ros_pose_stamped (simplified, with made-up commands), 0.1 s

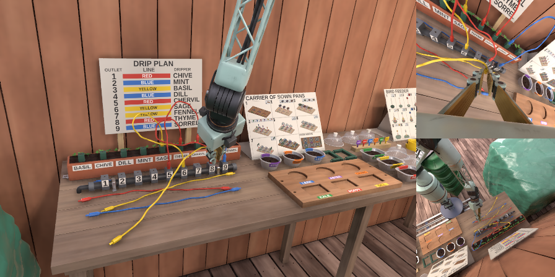R 380 -715 135, -21 -58 -79, -91 -17 37, 11. Base. Camera 774 166 602, -35 -85 -38, -93 36 6
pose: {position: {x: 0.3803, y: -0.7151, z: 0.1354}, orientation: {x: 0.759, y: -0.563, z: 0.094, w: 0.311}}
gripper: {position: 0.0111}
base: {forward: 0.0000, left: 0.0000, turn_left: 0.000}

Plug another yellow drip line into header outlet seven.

pose: {position: {x: 0.3862, y: -0.7366, z: 0.1389}, orientation: {x: 0.721, y: -0.614, z: 0.148, w: 0.284}}
gripper: {position: 0.0000}
base: {forward: 0.0001, left: 0.0000, turn_left: 0.000}
